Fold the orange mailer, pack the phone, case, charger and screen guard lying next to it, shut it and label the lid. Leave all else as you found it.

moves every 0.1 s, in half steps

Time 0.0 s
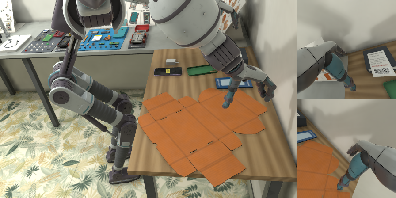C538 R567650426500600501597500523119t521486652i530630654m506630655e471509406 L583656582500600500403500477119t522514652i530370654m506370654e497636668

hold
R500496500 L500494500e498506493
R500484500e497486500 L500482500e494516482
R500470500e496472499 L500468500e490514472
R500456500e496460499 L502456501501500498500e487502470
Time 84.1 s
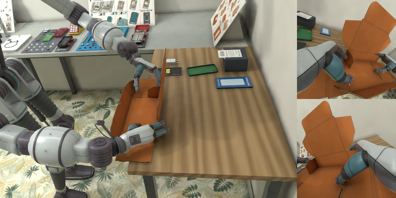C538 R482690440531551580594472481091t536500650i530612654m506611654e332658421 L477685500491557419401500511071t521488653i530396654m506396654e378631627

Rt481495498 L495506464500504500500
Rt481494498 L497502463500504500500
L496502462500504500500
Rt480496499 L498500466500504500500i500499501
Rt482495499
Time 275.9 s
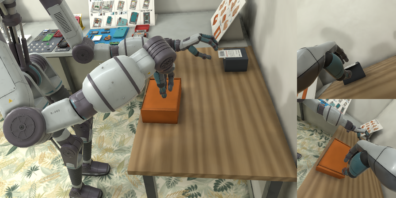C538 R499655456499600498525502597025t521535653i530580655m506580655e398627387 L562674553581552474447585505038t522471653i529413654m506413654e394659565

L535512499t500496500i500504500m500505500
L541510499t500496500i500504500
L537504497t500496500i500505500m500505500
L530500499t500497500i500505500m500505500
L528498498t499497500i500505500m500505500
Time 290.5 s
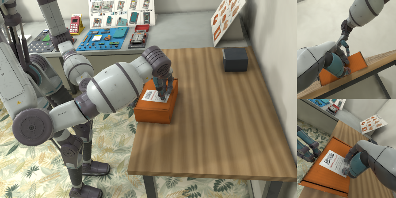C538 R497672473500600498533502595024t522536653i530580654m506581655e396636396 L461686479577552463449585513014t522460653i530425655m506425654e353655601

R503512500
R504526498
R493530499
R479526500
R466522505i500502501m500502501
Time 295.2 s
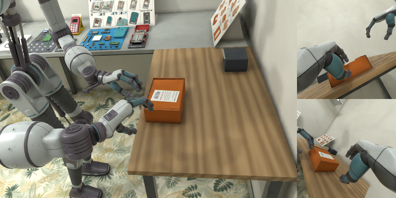C538 R475658419555571544556430544080t521508653i530608654m506609654e323640395 L464675491572557460447582521043t521473653i530410655m506410655e352648618

L514438597511516509500t500511500i500489500m500489500
R501502498 L510438596511518509500t500511500i500489500m500489500
L511436594512518508500t500512500i500489500m500489500e550414631
L512436596512518508500t500511500i500490500m500490500e569396637
L514438594512518508500e576378635
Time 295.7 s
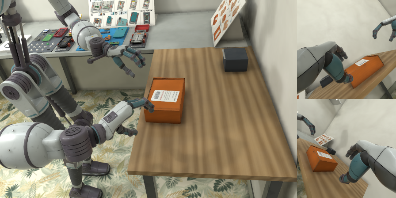C538 R475658419555572543557430544080t521508653i530608654m506609654e323640395 L466661513561566457445575536074t521489654i530395655m506395655e361631644

L513442588511516509500
L507462556508510507500
L501486520
L498500499
hold
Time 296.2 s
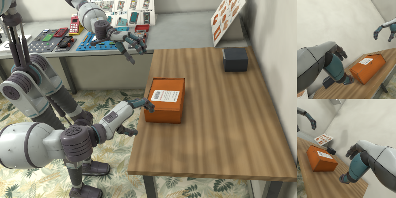C538 R475659419555572543557430544080t521508653i530608654m506609654e323640395 L468653525555571456445570544080t521493654i530392655m506392655e370613660

hold
hold
hold
R502500501 L502500501
L502500501
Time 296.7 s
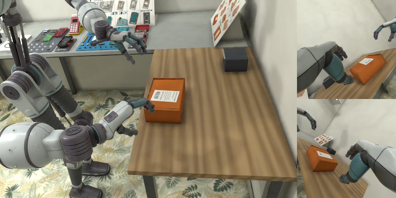C538 R475658419555572543557430544080t521508653i530608654m506609654e323640395 L468653525555571456445571544080t521493654i530392655m506392655e370613660

hold
hold
hold
hold
hold
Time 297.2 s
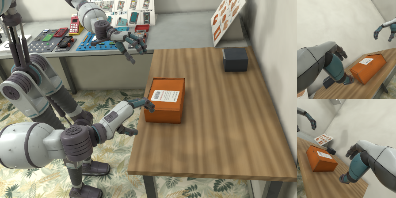C538 R475658419555572543557430544080t521508653i530608654m506609654e323640395 L468653525555571456445571544080t521493654i530392655m506392655e370613660

hold
hold
hold
hold
hold
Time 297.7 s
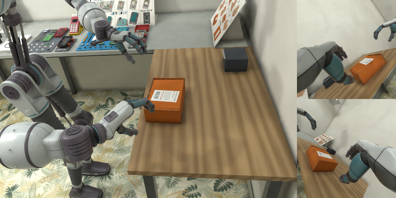C538 R475658419555572543557430544080t521508653i530608654m506609654e323640395 L468653525555571456445571544080t521493654i530392655m506392655e370613660

done
